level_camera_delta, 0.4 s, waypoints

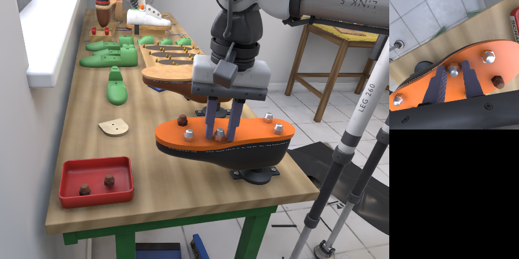R 70 265 429, 0 100 0, -100 0 0, 25. Camera 395, 5 53 85, 99 -10 0

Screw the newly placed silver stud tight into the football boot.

R500500500500476500482
